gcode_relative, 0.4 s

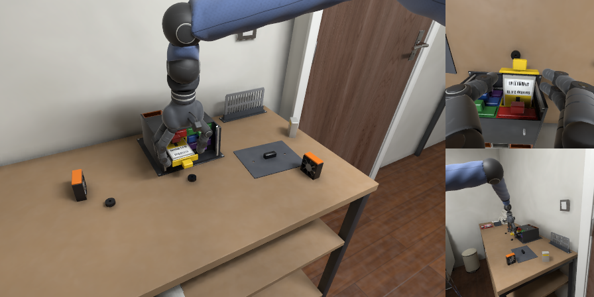R 840 -4 889, 11 -1 -99, 3 100 -1, 87, tips 0 -56 177, 15 54 178, -15 54 178. Base. Camera 187 274 1388, 70 -44 -56, -51 -86 4

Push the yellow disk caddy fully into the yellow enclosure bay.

G91 G1 X-58.4 Y-2.7 Z-2.8 A0.4 B3.4 C-0.1 S87.0
